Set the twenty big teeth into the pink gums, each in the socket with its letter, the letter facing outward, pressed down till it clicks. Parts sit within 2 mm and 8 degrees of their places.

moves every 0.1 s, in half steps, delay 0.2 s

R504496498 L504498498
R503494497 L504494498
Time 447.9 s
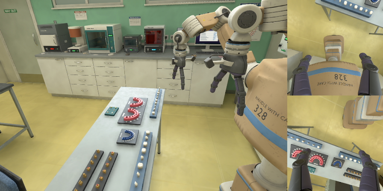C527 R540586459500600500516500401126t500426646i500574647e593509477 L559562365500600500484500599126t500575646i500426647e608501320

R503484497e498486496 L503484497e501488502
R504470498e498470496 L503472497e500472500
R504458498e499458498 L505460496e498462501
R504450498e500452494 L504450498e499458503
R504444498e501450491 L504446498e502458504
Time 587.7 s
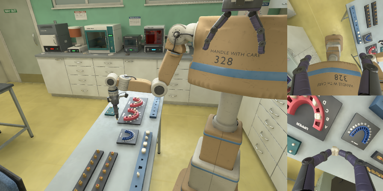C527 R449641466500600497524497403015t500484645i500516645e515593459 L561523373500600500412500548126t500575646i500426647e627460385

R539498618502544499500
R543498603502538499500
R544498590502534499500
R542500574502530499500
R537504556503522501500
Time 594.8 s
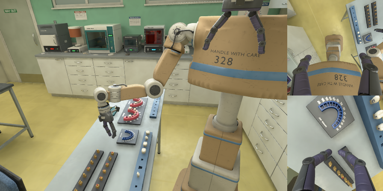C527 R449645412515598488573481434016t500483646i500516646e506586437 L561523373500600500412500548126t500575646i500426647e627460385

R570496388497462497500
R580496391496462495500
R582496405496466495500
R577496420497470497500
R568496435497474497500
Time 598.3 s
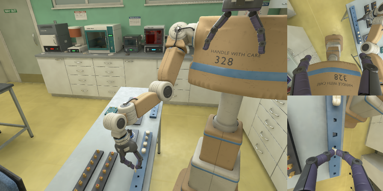C527 R478643370526596493593473476000t500492645i500508646e513580420 L561523373500600500412500548126t500575646i500426647e627461386

R415494586502542499500
R415496598500546500500
R425496601500544500500
R431496605503544501500
R437496609503546501500
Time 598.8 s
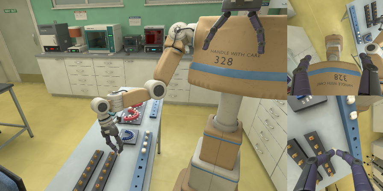C527 R456641393522596484578472443000t500492645i500508646e506582429 L560523373500600500412500548126t500575646i500426647e627461385

R446496614501546502500
R453496615501544502500
R460496617503544501500
R467496618503542501500
R477496620500542500500
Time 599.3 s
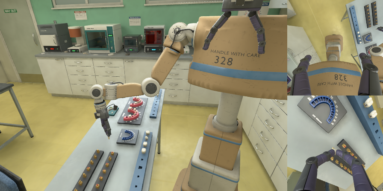C527 R441641423514596477547473416000t500492645i500508646e501584441 L561523373500600500412500548126t500575646i500426647e627460385

R486496621500544500500
R493496622503544501500
R501496621503544501500
R508496622502544499500
R516498621502544499500
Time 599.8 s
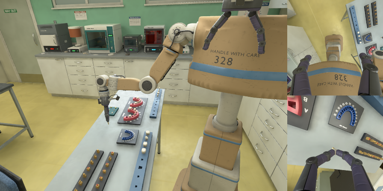C527 R436641456503596473509473404000t500492645i500508646e500586453 L561523373500600500412500548126t500575646i500426647e627460385

R523496623502546499500
R532496617502544499500
R540496616502544499500
R545496611502544499500
R552496608502544499500
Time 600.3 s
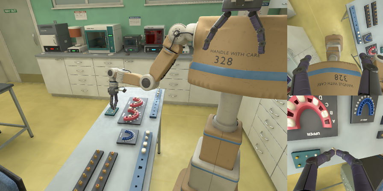C527 R442641488492596474469473409000t500492645i500508646e503587464 L561523373500600500412500548126t500575646i500426647e627461385

R559496605502544499500
R569498601502544499500
R573498597502544499500
R577498589502544499500
R581496583502544499500
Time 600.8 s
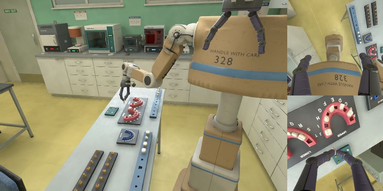C527 R458641517482596479435472429000t500492645i500508646e508588473 L561523373500600500412500548126t500575646i500426647e627461385

R584498575501542497500
R577498565501536497500e529504529
R567500550502530499500e525504524
R554504536502524499500
R541508524501518497500
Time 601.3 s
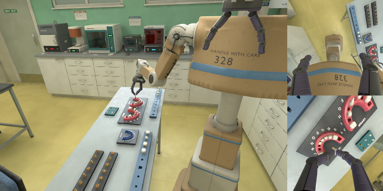C527 R477641536476596487414473456000t500492645i500508646e515590480 L561523373500600500412500548126t500575646i500426647e627461385

R528510514501512497500
R517508510
R511506506500504500500
hold
Rt500524486i500463474
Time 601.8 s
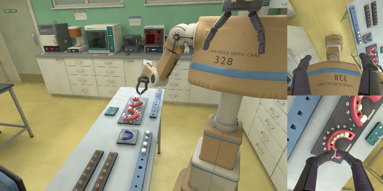C527 R484644540475596490410473465000t500492645i500508646e517590481 L561523373500600500412500548126t500575646i500426647e627461385

hold
hold
R503506501499498507500
R504514500497496514500
R506522498496498512500
R505524496
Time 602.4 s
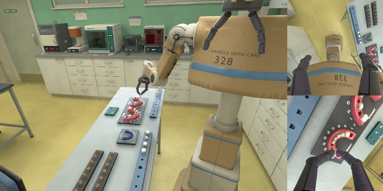C527 R484645540471595489412469465000t500492645i500508646e515590481 L561523373500600500412500548126t500575646i500426647e627461385

R504516498
R502508499
hold
hold
hold
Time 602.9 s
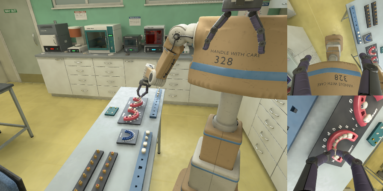C527 R484650540469594488413466465000t500492645i500508646e514589480 L561523373500600500412500548126t500575646i500426647e627461385

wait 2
R501498502
R501500502499498503500
R499504503
R499508503
R503514501
R504518498
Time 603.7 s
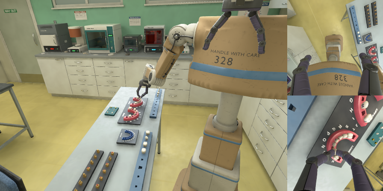C527 R484651540468594487413465464000t500492645i500508646e513589481 L561523373500600500412500548126t500575646i500426647e627461385

R502520499
R502520499
R503518501
R502522499
hold
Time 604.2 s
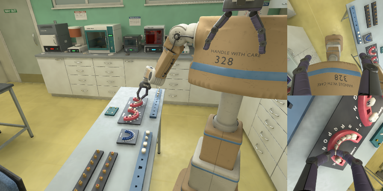C527 R484655540467594488413465464000t500493644i500509646e513588482 L561523373500600500412500548126t500575646i500426647e627461385

hold
R500508500
R499498498
R499494498
R502490499t500524485i500463475
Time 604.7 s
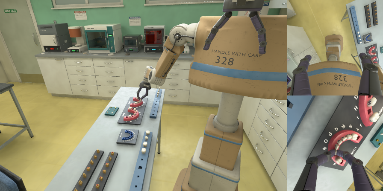C527 R484655540467594488413465464000t500493644i500509645e513588482 L561523373500600500412500548126t500575646i500426647e627461385

R502490499
hold
hold
hold
hold
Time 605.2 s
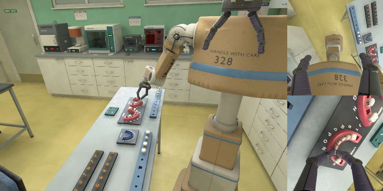C527 R484655540468594487413466464000t500492645i500508645e513589481 L561523373500600500412500548126t500575646i500426647e627461385

R503494501t500520489i500472483
Rt500507497i500490496
R503482501t500499500i500501500
R503468501t500497500i500503500
R502458499t500496500i500505500
R501454497t500495500i500506500
R502460499t500496501i500504501
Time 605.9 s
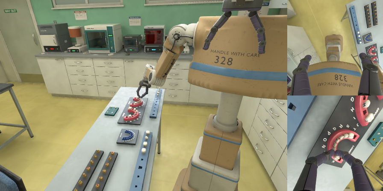C527 R484649540468594488413466464004t500489645i500510646e513589481 L561523373500600500412500548126t500575646i500426647e627461385

R503466501t500497501i500503501
R504478500t500498501i500502501
R504486498
Ri500501500
Rt500499500
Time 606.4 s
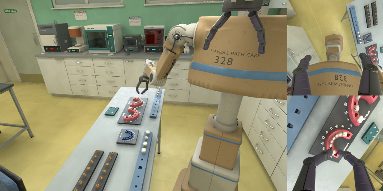C527 R484642540468594488413466464012t500485646i500514646e514589481 L561523373500600500412500548126t500575646i500426647e627461385

hold
hold
B499500499
B495501490
B487504474
B478507457
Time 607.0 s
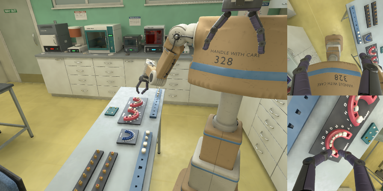C527 R485642542468594488413466465014t500484646i500515646e515589483 L560523374500600500413500549126t500575646i500426647e627461386

B472509444
B470510438
B470509440
B474508449
B482506464
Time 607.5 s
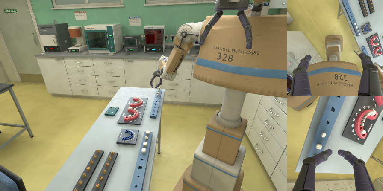C527 R522642573466594494408465483014t500484646i500515646e539589509 L562523394500600500424500565126t500575646i500426647e629461391

B491503482
R496496495
hold
hold
hold
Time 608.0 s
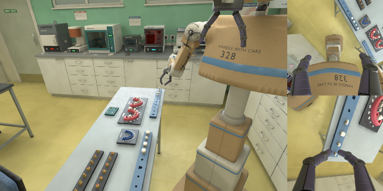C527 R534642581466594497407465489014t500484646i500515646e548589516 L563523400500600500429500570126t500575646i500426647e630461393

hold
R500500500499504498500t500498500i500503500
R493504499500508496500
R484510498501514491500
R478514499502518488500
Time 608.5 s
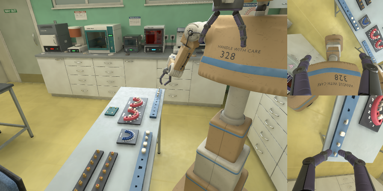C527 R534642581467594498406467492017t500483646i500517646e548590516 L563523400500600500428500570126t500575646i500426647e630461393

R473510498501522487500
R473504498498524486500
R478502500497522488500
R485506500498516490500
R488512498500512494500
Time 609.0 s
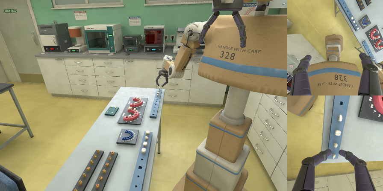C527 R527645581479598502403479511019t500482646i500518646e549590514 L563523400500600500428500570126t500575646i500426647e630461393

R493516499500508496500
R497512497499504498500
R499508498
R500504500500502500500
hold
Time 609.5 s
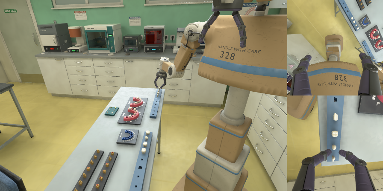C527 R525649581483599503403483517019t500482646i500518646e548590514 L563523400500600500428500570126t500575646i500426647e630461393

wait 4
R504498498
hold
hold
hold
R504506498
R502518499
R502524499
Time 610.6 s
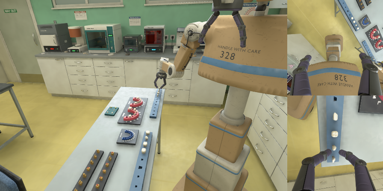C527 R525650581484599503403483518019t500482646i500518646e548590514 L563523400500600500428500570126t500575646i500426647e630461393

R503522501
R503516501502500499500
R502510499t500505500i500495500
hold
Rt500505500
